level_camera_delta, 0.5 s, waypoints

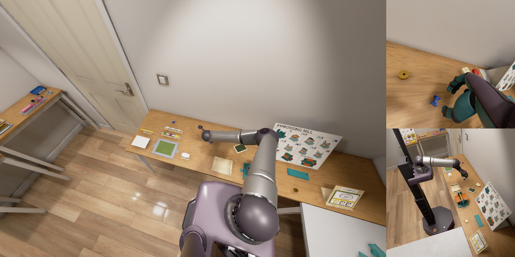R 172 951 517, 0 100 -1, 78 0 63, 36, tips 15 21 124, 23 72 125, 6 73 125, -10 40 66, -22 39 59. Base. Camera 1823, 0 83 55, 100 0 0

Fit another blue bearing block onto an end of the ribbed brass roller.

R488515510500501500500t500499500i500500500m500500500r500500500l500500500 B500500500
